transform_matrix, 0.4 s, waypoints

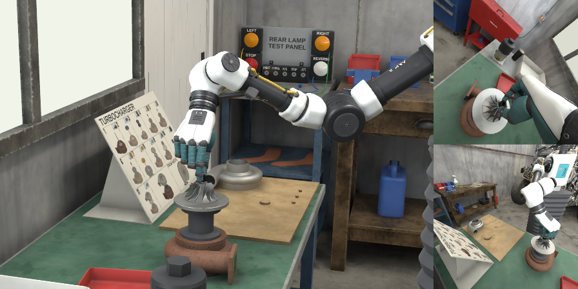R 594 -298 208, 0 0 -100, 62 79 0, 4, tips 15 32 124, 16 59 126, 7 44 70, -10 40 62, -21 40 55. Base. Camera 1161 1075 655, -39 -89 -25, -92 40 2
matrix: -0.785 0.619 0.000 0.594 0.619 0.785 -0.001 -0.298 -0.001 -0.001 -1.000 0.208; gripper: 0.004; thumb: 0.015 0.032 0.124; index: 0.016 0.059 0.126; middle: 0.007 0.044 0.070; ring: -0.010 0.040 0.062; little: -0.021 0.040 0.055
base: 0.000 0.000 0.000

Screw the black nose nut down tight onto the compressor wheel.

matrix: -0.010 1.000 0.001 0.593 1.000 0.010 0.001 -0.298 0.001 0.001 -1.000 0.208; gripper: 0.000; thumb: 0.017 0.049 0.118; index: 0.019 0.041 0.118; middle: 0.007 0.044 0.066; ring: -0.010 0.041 0.057; little: -0.021 0.040 0.053
